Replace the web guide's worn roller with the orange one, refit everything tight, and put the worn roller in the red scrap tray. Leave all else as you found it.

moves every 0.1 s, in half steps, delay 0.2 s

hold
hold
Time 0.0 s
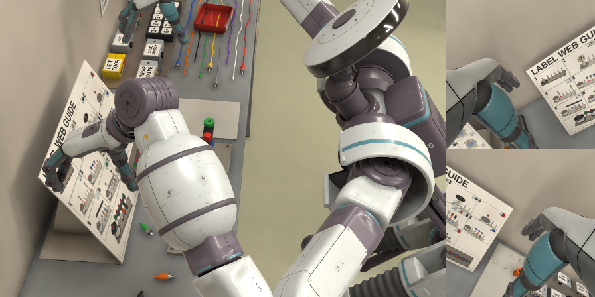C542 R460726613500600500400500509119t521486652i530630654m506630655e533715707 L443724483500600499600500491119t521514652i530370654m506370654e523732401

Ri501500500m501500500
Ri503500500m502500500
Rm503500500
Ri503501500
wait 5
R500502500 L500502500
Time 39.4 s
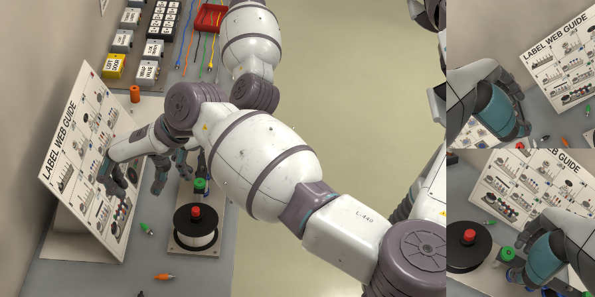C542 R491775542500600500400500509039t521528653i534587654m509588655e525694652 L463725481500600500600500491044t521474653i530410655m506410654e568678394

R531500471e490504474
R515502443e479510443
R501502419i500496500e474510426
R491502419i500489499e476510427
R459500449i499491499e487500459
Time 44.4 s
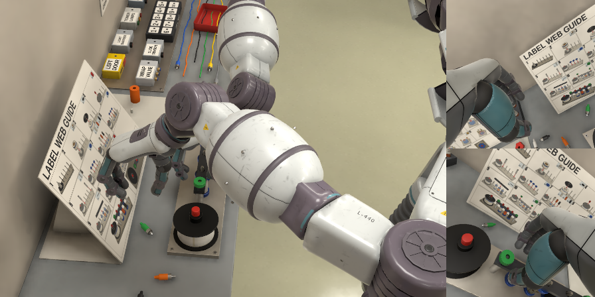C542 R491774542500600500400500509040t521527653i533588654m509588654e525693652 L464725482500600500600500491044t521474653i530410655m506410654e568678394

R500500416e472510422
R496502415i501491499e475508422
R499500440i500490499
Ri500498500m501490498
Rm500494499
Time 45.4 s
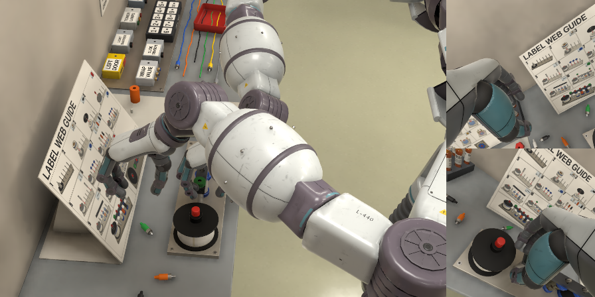C542 R495774526500600500400500508039t521528653i534588654m510587654e520696637 L463725482500600499600500491044t521474653i530410655m506410654e568678394

R431500529m499501500e504488524
R459500549m500502500e511486541
R490500561e518490558
R505500568e523492564
R527500562t488506499e522494556
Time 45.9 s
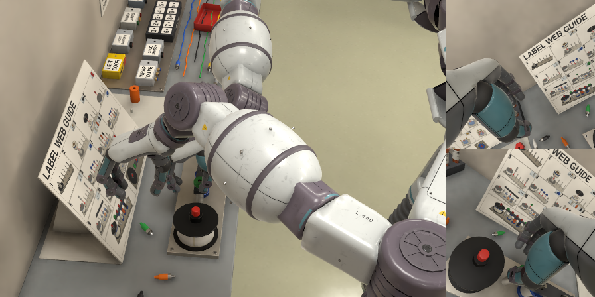C542 R485774532501600500400501509042t529525654i534588654m509587654e521694642 L463725481500600500600500491044t521474653i530410655m506410654e568678394

R559502542t487513498e516502538
R567502497t495507499e501510498
R543502452t500501500e484512456
R511498425t503499500e473508430
R498500412e474510420
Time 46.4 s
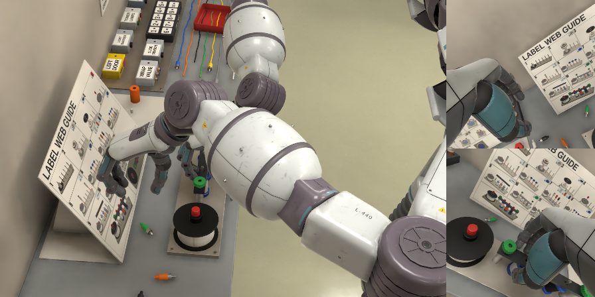C542 R496774541500600499400500509039t518530653i533589655m509588654e526695652 L463725483500600499600500491044t521474653i530410655m506410654e567678394

R475502435i500489499e480506441
R442502470i500496500m501492499e491496473
R434500516i500499500m500495499e502490514
R459496549i500501500m500499500e514488544
R492500565e520494562
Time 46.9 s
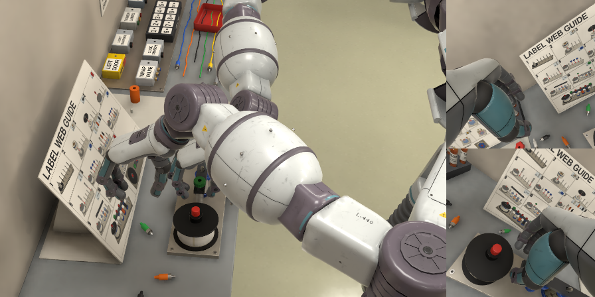C542 R488775527500600501400500509038t521529653i534587655m509588654e520696638 L464725481500600500600500491044t521474653i530410655m506410654e567678394

R505500571e523494567
R526502561t489505500e522496559
R556500539t488512499e516502538
R568502495t496506499e501508498
R544504454t500501500e485514458
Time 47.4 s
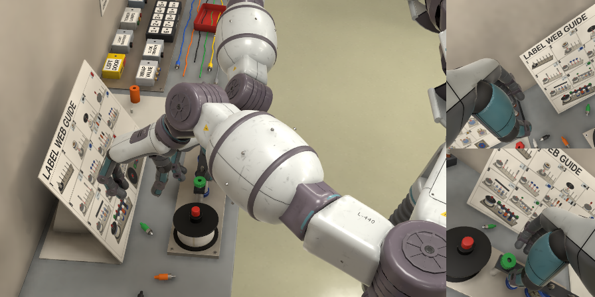C542 R489774541500600500400500509041t522526653i534588654m509587654e525694651 L464724481500600500600500491044t521474653i530410655m506410654e568678394

R511498425t502499500e473508430
R497500413e472510419
R474504436i500489499m500499500e480506441
R443502472i500497499m500491498e491496475
R434498519i500499500e503490515
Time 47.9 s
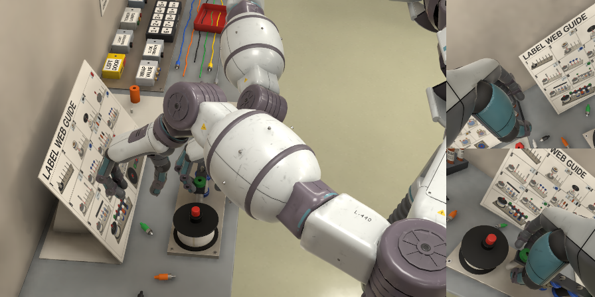C542 R494774529500600500400500509043t521528653i534589655m509595656e522696642 L463725481501600499600499491044t521474653i530410655m506410654e567678394

R460498550i500501500m500499500e514490544
R490500564m500501500e518494561
R504500569i500501500e523492567
R514502557t490507499e521494555
R527494524t493513499e510496523
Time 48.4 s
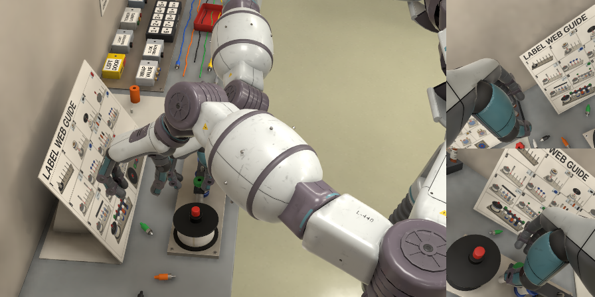C542 R486774535501600500400501509048t529519654i534587654m509588654e522694645 L464725481500600500600500491044t521474653i530410655m506410654e568678394

R533496488t498505499e496502489
R520498465t501501500e488506470
R503498461t502499500e486502466
R498498473
R497502490t501499500
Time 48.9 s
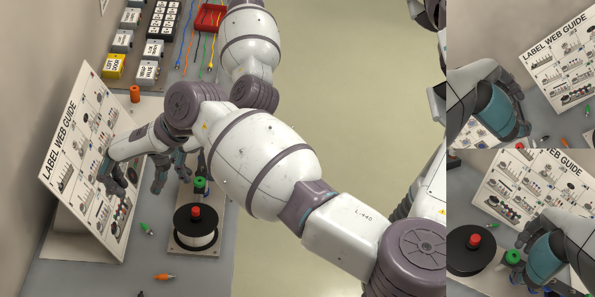C542 R491773537500600500400500509038t520530653i534588654m509588654e524694649 L463725482500600499600500491044t521474653i530410655m506410654e567678394

hold
hold
hold
R501500498
hold
